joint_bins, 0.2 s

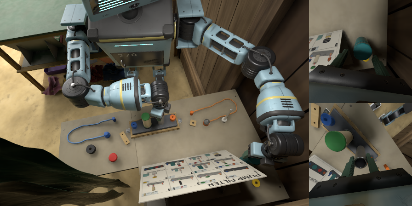R joints 113 -3 -92 91 87 -89 -155, 396 106 120, 0 0 -100, -93 36 0, 35. L joints 118 49 -99 54 -85 85 -10, 608 493 127, 0 2 -100, 25 97 2, 73. Torso joints 420. Base. Camera 751 115 889, -48 -4 -87, 1 100 -6

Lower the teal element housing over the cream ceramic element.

126 129 130 129 126 127 187 58 128 128 128 128 128 128 128 168 128 128 128 128
